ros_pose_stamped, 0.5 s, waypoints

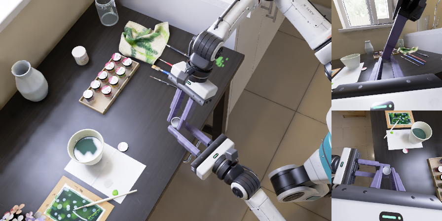R 533 -256 103, 43 25 -87, 50 -87 0, 27. L 534 -254 79, 50 -87 0, -87 -50 0, 28. Camera 616 277 1138, -5 -49 -87, -97 25 -8
right_pose: {position: {x: 0.5327, y: -0.2559, z: 0.1030}, orientation: {x: -0.933, y: -0.249, z: -0.250, w: 0.067}}
right_gripper: {position: 0.0274}
left_pose: {position: {x: 0.5339, y: -0.2536, z: 0.0786}, orientation: {x: 0.613, y: -0.354, z: 0.612, w: 0.353}}
left_gripper: {position: 0.0279}

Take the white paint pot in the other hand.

right_pose: {position: {x: 0.5320, y: -0.2563, z: 0.1031}, orientation: {x: -0.934, y: -0.249, z: -0.249, w: 0.067}}
right_gripper: {position: 0.0524}
left_pose: {position: {x: 0.5344, y: -0.2533, z: 0.0787}, orientation: {x: 0.614, y: -0.353, z: 0.612, w: 0.352}}
left_gripper: {position: 0.0180}
